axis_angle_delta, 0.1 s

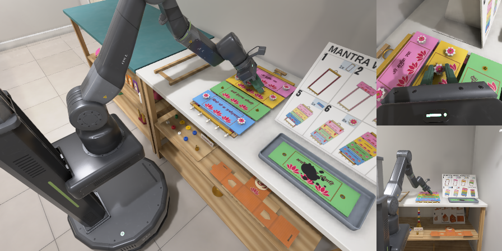R 674 -283 39, 39 -59 -71, -84 -54 -1, 28. Base. Camera 5 -586 551, 43 49 -75, 76 -65 1

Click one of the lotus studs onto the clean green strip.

position: -0.8 -0.5 1.4; rotation: -0.67 -0.09 -0.74 0.7; gripper: 0.0
base: 0.0 0.0 0.0
